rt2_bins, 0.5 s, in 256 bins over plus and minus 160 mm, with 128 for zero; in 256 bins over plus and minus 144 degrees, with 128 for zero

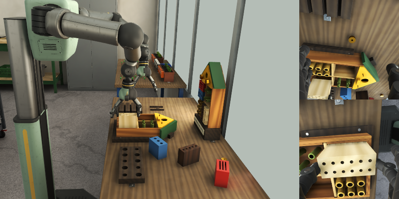R 398 -90 139, -2 0 -100, -100 0 2, 87, tips 0 -56 145, 23 77 145, 0 49 146, -23 84 143. L 504 199 181, 2 -31 -95, 100 6 0, 126, tips 0 75 145, 23 -74 147, 0 -74 147, -23 -74 147. Base. Camera 380 -1327 659, 10 94 -33, 100 -9 4

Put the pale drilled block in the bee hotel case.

0 128 127 118 128 128 128 108 128 128 128 128 128 128 128 128 128 128 128 128 128 128 128 128 128 128 0 128 128 128 128 128 128 128 128 128 128 128 128 128 128 128
